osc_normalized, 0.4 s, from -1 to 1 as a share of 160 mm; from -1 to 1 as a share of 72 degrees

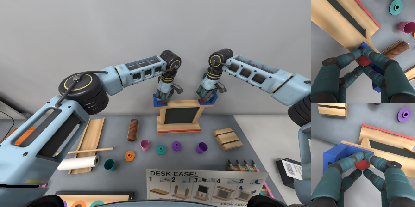R 552 -275 275, -1 -5 -100, -31 95 -4, 0, tips 20 -5 130, 19 7 131, -19 8 131, -19 -10 131. L 540 -46 276, 6 4 -100, -73 68 -2, 0, tips 22 4 129, 19 -10 130, -19 -5 130, -19 6 130. Base. Head 0 48. Camera 133 0 688, 67 0 -74, 0 -100 0

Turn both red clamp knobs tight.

[-0.003, -0.003, 0.001, 0.000, 0.000, 0.000, 1.00, 0.000, 0.000, 0.000, 0.000, 0.000, 0.000, 0.000, 0.000, 0.000, 0.000, 0.000, 0.000, -0.001, -0.004, 0.039, -0.039, -0.024, 0.581, 0.77, -0.007, 0.113, 0.034, 0.000, -0.114, 0.049, 0.000, -0.135, 0.050, 0.000, 0.130, 0.050, 0.000, 0.000, -0.001, 0.000, 0.000]
